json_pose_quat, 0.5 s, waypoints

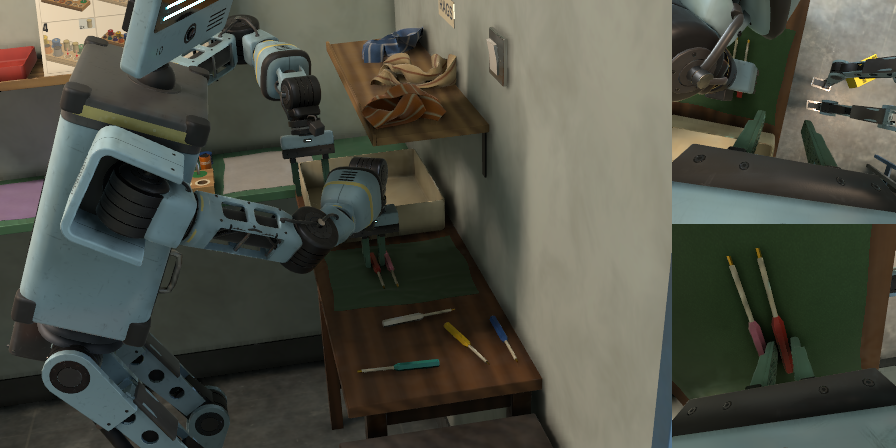R 493 109 16, 1 0 -100, -100 -1 -1, 20. L 376 163 180, 1 -31 -95, -100 -1 -1, 51. Base. Camera 254 -1623 994, 8 89 -45, 99 -13 -8
{"right": {"position": [0.493, 0.109, 0.016], "rotation": [0.002, -0.711, 0.703, -0.005], "gripper": 0.020}, "left": {"position": [0.376, 0.163, 0.180], "rotation": [0.109, 0.700, -0.696, 0.114], "gripper": 0.051}, "base": [0.000, 0.000, 0.000]}

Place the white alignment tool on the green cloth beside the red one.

{"right": {"position": [0.492, 0.103, 0.044]}, "left": {"position": [0.376, 0.162, 0.181]}, "base": [0.000, 0.000, 0.001]}
